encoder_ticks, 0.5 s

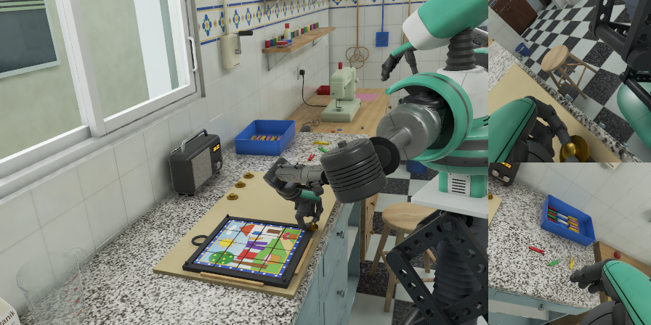R joints 95 99 -46 144 -80 91 -133, 296 -280 332, 0 -1 -100, 100 0 0, 96, tips 15 -12 123, 21 106 124, 4 106 125, -13 107 122, -28 104 102. L joints 100 97 -121 124 113 -56 -77, 286 278 25, 0 0 -100, -1 100 0, 5, tips 18 -32 106, 18 -60 108, 6 -45 63, -10 -43 56, -22 -42 51. Torso joints 317. Base. Camera -342 1153 638, 66 -67 -36, -73 -68 -8
3126,3175,1523,3682,1138,3085,530,96,15,-12,123,21,106,124,4,106,125,-13,107,122,-28,104,102,3188,3147,673,3463,3339,1407,1177,5,18,-32,106,18,-60,108,6,-45,63,-10,-43,56,-22,-42,51,317,0,0,2048

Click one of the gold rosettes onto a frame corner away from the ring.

3125,3176,1522,3683,1137,3084,530,96,15,-12,123,21,106,124,4,106,125,-13,107,122,-28,104,102,3189,3147,674,3463,3340,1405,1178,9,18,-30,106,18,-64,109,6,-45,62,-10,-43,56,-22,-42,51,318,0,0,2048
